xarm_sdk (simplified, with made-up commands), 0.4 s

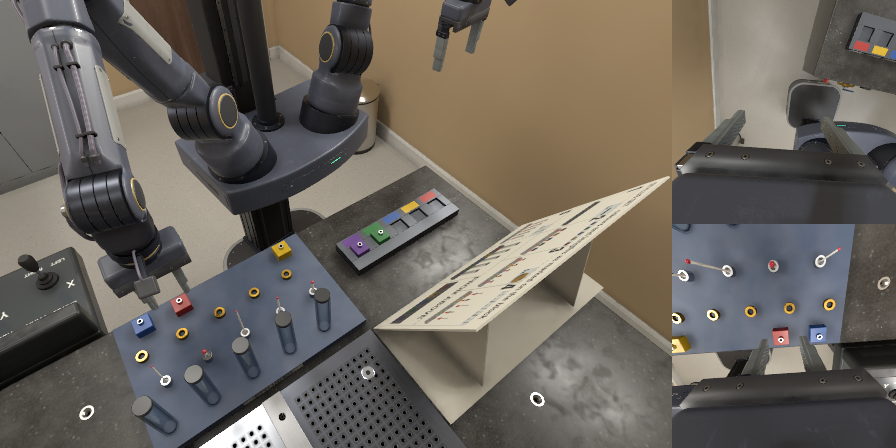R 328 -452 94, 0 1 -100, -12 -99 -1, 44. L 311 301 240, 0 0 -100, 0 -100 0, 110. Base. Camera 762 -464 664, -48 43 -77, 67 74 0
right.set_servo_cartesian([328.3, -452.1, 94.1, -179.7, 0.0, -7.0])
right.set_gripper_position(339)
left.set_servo_cartesian([310.7, 300.9, 239.6, -180.0, 0.1, 0.0])
left.set_gripper_position(850)
base.move(0.0, 0.0, 0.0)

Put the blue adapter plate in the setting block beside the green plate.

right.set_servo_cartesian([308.0, -511.9, 72.8, -179.9, 0.0, -7.0])
left.set_servo_cartesian([310.7, 300.4, 239.8, -180.0, 0.0, 0.0])
